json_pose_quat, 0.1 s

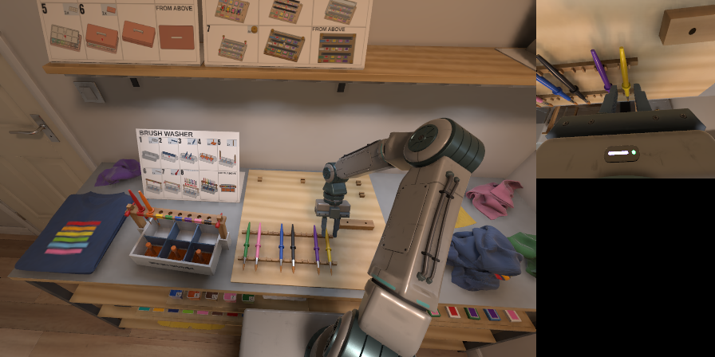R 452 -44 68, -50 1 -87, -1 -100 0, 29. Base. Camera 3 154 802, 69 3 -72, 5 -100 0
{"arm": {"position": [0.452, -0.044, 0.068], "rotation": [0.003, -0.966, 0.005, 0.258], "gripper": 0.029}, "base": [0.000, 0.000, 0.000]}

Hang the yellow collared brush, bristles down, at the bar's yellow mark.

{"arm": {"position": [0.447, -0.043, 0.045], "rotation": [0.004, -0.967, 0.005, 0.257]}}
